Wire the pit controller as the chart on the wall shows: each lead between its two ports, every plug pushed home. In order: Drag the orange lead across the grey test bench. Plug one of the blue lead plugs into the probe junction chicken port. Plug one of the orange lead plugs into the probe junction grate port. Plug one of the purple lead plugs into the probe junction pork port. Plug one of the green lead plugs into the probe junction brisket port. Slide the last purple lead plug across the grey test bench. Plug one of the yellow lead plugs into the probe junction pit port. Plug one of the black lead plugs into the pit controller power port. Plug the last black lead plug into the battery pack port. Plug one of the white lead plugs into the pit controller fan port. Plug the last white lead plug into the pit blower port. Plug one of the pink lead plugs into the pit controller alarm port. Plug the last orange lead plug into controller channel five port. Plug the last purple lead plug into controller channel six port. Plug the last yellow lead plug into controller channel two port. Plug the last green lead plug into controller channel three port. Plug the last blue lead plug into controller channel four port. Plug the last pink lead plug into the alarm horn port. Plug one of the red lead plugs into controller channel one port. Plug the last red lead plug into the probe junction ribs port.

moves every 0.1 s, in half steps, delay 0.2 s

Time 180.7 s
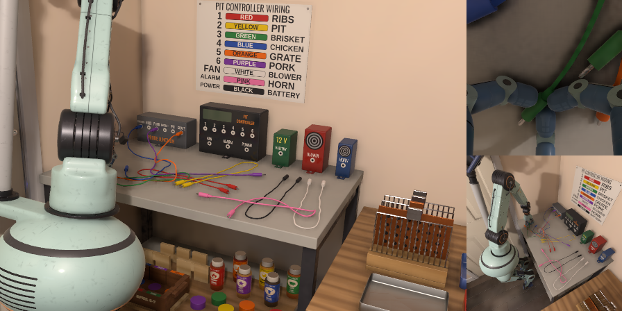C518 R401634615500600500430500429009t500485632i509507630m491507630e419499570

Rt500508496i496494498m501494498
Rm501493497
Ri497494497
R500496500t500508495i497493496
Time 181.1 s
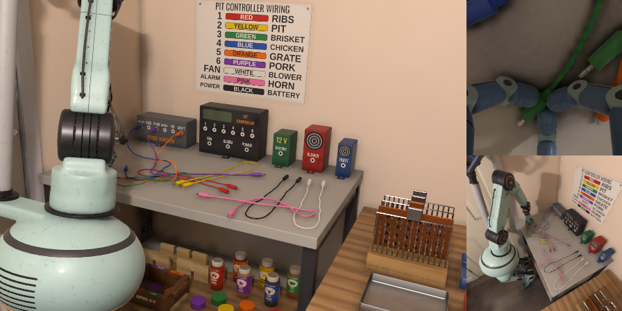C518 R401634615500600500430500429008t500485632i508507631m493507630e419499570

R500476500
R500452500
R503424503500502500500m501492497
R506406510499504498500t500509494
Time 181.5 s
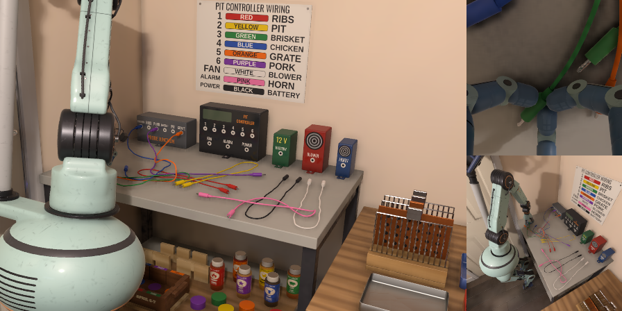C518 R401630615500600500430500429008t500485632i508506631m492507630e419498569

R512402526497512500500t500510493i496492495m502491496
R522410544498522501500t500511492i495491494m503490495
R535432565501530504500t500512492i494491494m504490494
R545456580504534507500t500511492
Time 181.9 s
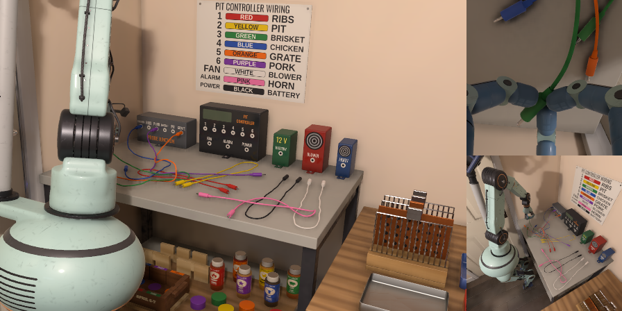C518 R403610619500600500425500434007t500485632i508506631m492507631e423492557

R552478590506536510500m504489494
R554494593508536512500t500510493i496491495m502490495
R554506593510538512500t500511492i495491493m503489494
R553514592513538512500i495491494
